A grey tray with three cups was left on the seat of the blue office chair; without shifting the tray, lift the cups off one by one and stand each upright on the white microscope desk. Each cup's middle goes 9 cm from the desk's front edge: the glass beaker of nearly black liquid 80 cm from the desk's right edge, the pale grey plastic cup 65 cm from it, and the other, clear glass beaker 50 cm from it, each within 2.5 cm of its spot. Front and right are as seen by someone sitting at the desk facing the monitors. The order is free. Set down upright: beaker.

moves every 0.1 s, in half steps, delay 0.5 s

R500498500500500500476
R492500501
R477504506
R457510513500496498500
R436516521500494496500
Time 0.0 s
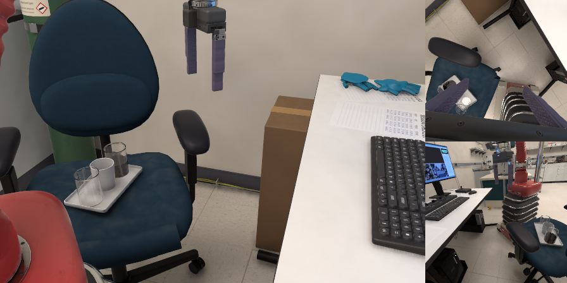C528 R494579476500600500546500411128

R420520528502488496500
R409524531504482494500
R403526532507476493500
R403528534509472491500
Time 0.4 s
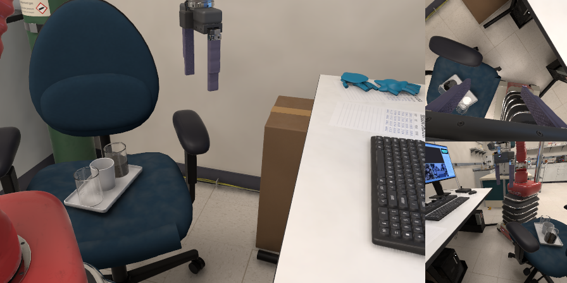C528 R491580477500600500546500411115

R407530535509470489500
R413530535509468491500
R417532533511468491500
R419534534513468493500
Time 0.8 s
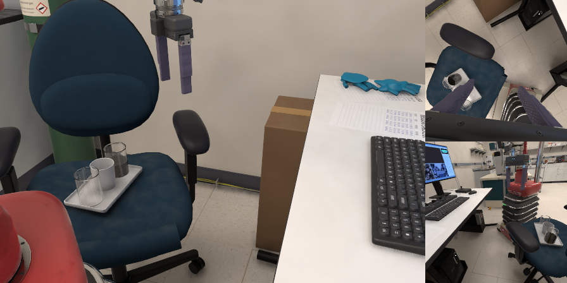C528 R470586484505600503558500418104

R421538536513468493500
R421544540513468493500
R420552542513468493500
R424558544512470495500
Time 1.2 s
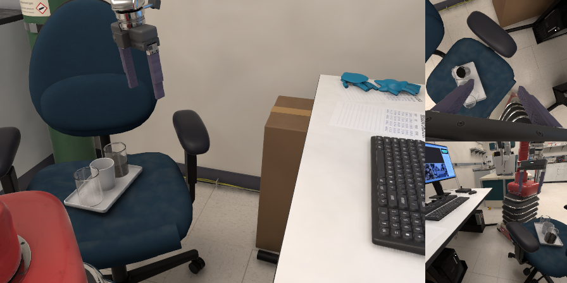C528 R454592491511599511573499432104

R430568543510474497500
R440578543508478497500
R456580543508486499500
R473578536506492500500
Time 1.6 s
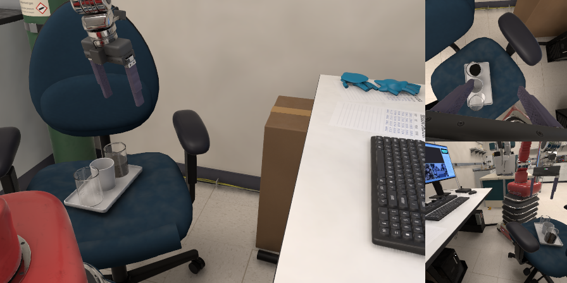C528 R436601499513597522587500451104

R488564529
R497546518
R501524510
hold
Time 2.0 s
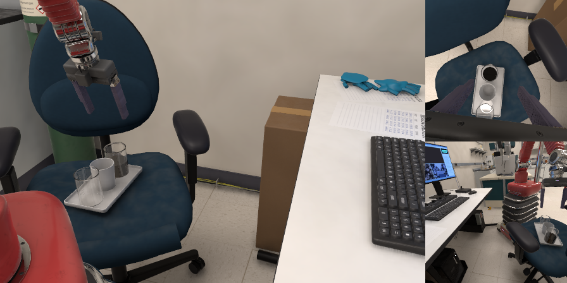C528 R421619509511594531595499468104

hold
hold
hold
hold
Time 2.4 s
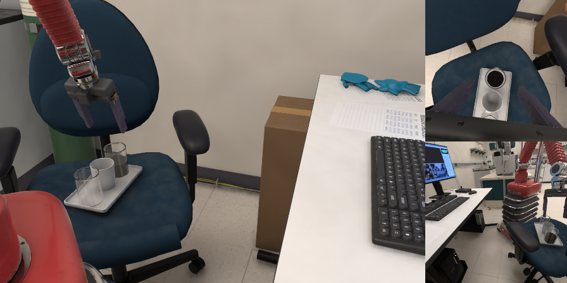C528 R420630513510594532595500469104

R500496500
hold
R500496500
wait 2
R500512504
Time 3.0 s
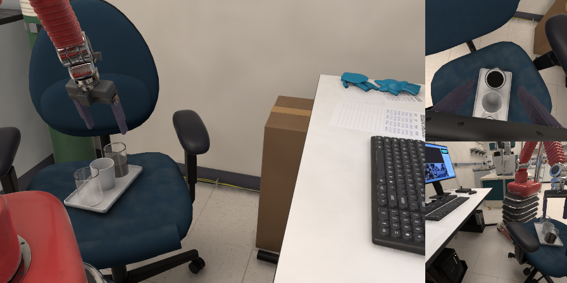C528 R420630514510594533595500469104

R501528508
R503550514
R503566518
R504582522
R506588529
R508580527
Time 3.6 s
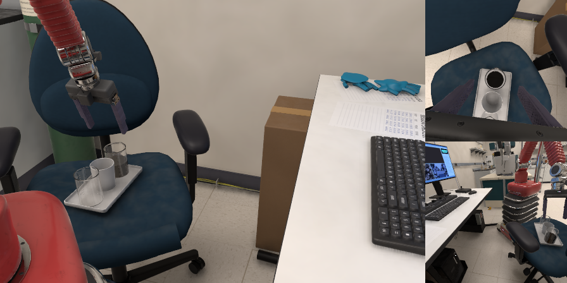C528 R420632514510594532595500469104

R506564523500498500474
R505544516
R503530510
R502514506
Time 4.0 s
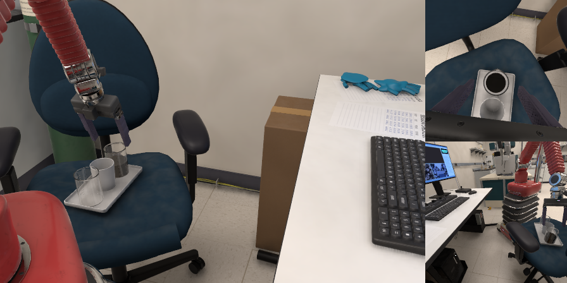C528 R421645518510594532595500469104

hold
hold
R500496498500500498488
hold
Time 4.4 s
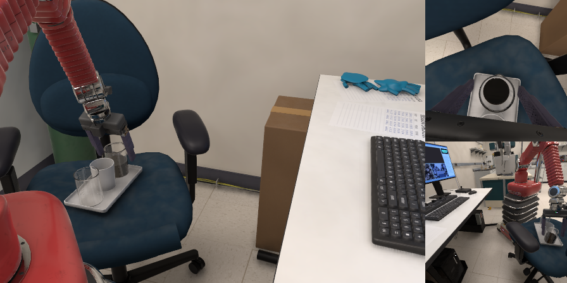C528 R422660523510594532595500470104

R500498500
hold
hold
hold
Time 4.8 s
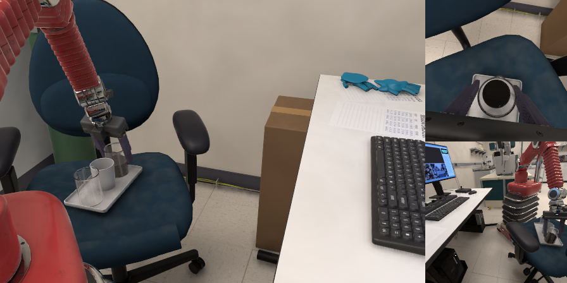C528 R422662523510594532595500470078

R500482500
R500464500
R500434502
R500410500
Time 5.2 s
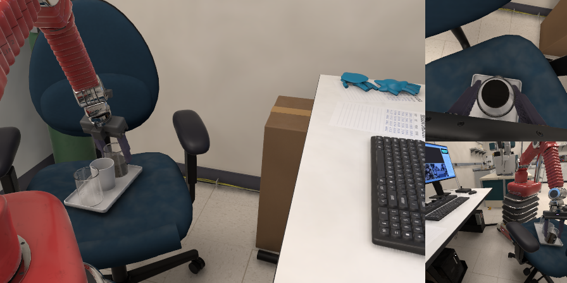C528 R422662523511594532595499470071

R500392500
R504386498
R512384497500502502500
R525386494
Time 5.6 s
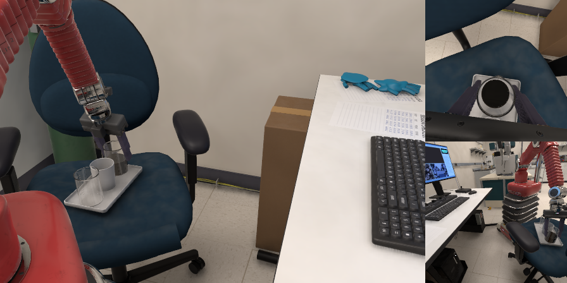C528 R422657523511594532595499470071

R539394489500504500500
R553400486500508498500
R570410482500510500500
R582422477500510500500
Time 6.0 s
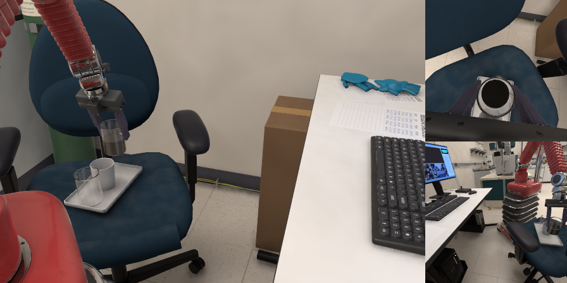C528 R423638523511594532595499470071

R592436473500512500500
R598446474500516498500
R603458472500518500500
R607468470500518500500
